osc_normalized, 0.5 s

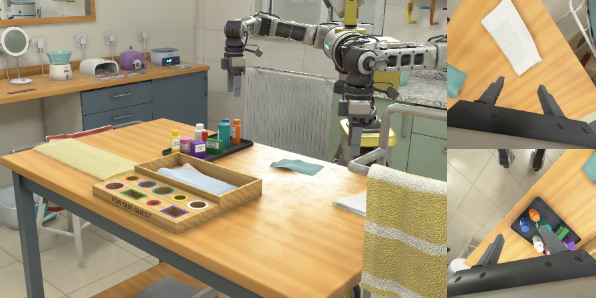R 429 25 183, 0 1 -100, -31 95 1, 75. L 111 576 163, 0 1 -100, 9 100 1, 70. Base. Camera 364 1830 553, 5 -95 -31, -100 -6 1

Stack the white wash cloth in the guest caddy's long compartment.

[0.000, 0.000, 0.000, 0.000, 0.000, 0.000, -0.36, -0.052, 0.050, -0.206, -0.047, 0.033, -0.490, -0.27, 0.000, 0.000, 0.000]
